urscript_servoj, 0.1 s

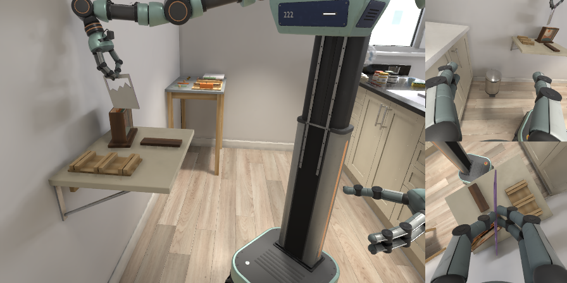R joints 63 34 26 30 -113 -45, 551 -488 298, -19 39 -90, 94 33 -6, 0, tips 0 -7 145, 12 8 146, -12 6 147. L joints -17 42 72 137 -60 -23, 427 362 146, 62 -74 -26, -75 -65 5, 126, tips 0 75 145, 12 -74 147, -12 -74 147. Torso joints 921. Base. Camera 920 483 469, -60 -69 -40, -76 65 3
servoj([1.0983, 0.5849, 0.4517, 0.5233, -1.9797, -0.7783]) # right
rq_move(255) # right
set_thumb([0.000, -0.007, 0.145]) # right
set_index([0.012, 0.008, 0.146]) # right
set_middle([-0.012, 0.006, 0.147]) # right
servoj([-0.2953, 0.7267, 1.2519, 2.3886, -1.0500, -0.4096]) # left
rq_move(0) # left
set_thumb([0.000, 0.075, 0.145]) # left
set_index([0.012, -0.074, 0.147]) # left
set_middle([-0.012, -0.074, 0.147]) # left
set_torso([0.921])
set_base([0.000, 0.000, 0.0000])

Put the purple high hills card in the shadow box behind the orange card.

servoj([0.9219, 0.6507, 0.7260, 0.7064, -1.9990, -0.5654]) # right
set_thumb([0.000, 0.003, 0.140]) # right
set_index([0.012, 0.001, 0.143]) # right
set_middle([-0.012, -0.004, 0.142]) # right
servoj([-0.2947, 0.7264, 1.2508, 2.3887, -1.0505, -0.4098]) # left
